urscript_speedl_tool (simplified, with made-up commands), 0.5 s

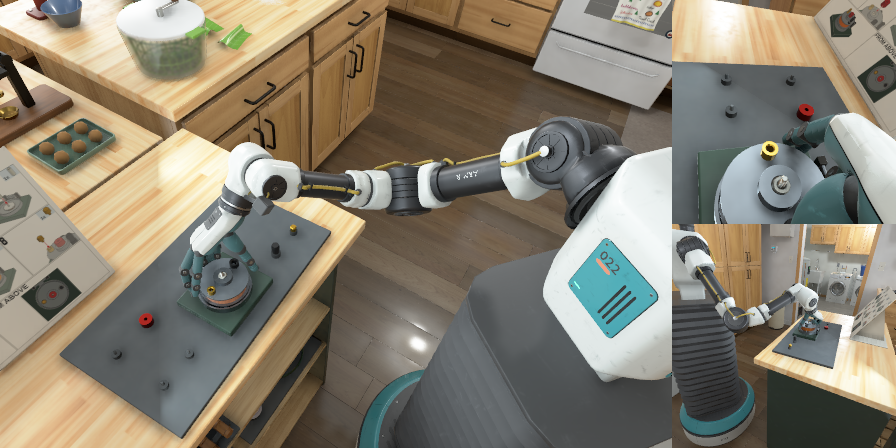R -173 729 456, 16 94 -31, -89 0 -46, 96, tips 16 -13 123, 24 106 124, 6 107 125, -10 41 65, -22 39 59. Camera 798, 4 77 63, 100 -6 0

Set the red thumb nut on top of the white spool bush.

speedl(in_tool([0.020, 0.000, -0.051, 0.00, 0.00, 0.00]), a=5)
rq_move(0)
set_thumb([0.000, 0.000, 0.000])
set_index([0.000, 0.000, 0.000])
set_middle([0.000, 0.000, 0.000])
set_ring([0.000, 0.000, 0.000])
set_little([0.000, 0.000, 0.000])
